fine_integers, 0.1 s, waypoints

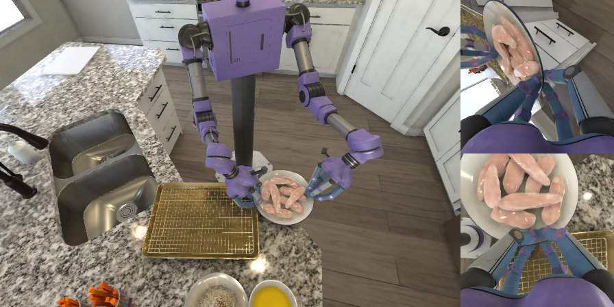R 717 -169 45, 29 43 -85, 49 -83 -26, 6, tips 0 -5 178, 11 3 180, -1 20 178, -21 5 175. L 757 48 51, 8 -68 -73, -62 53 -57, 10, tips 0 25 177, 5 5 182, -5 -5 181, -22 4 179. Camera 1103 -338 892, -60 12 -79, 27 96 -6
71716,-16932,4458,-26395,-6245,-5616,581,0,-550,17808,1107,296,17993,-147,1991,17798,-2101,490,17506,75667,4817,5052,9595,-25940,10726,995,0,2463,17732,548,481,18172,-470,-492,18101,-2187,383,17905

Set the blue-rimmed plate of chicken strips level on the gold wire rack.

71513,-13949,4152,-26300,-6179,-5566,0,0,407,17307,-724,26,16924,504,534,16997,-2200,-109,17608,75592,7281,5067,9489,-26131,10548,65,0,1717,17355,-1348,-31,17120,-39,1300,17061,-663,10,17059
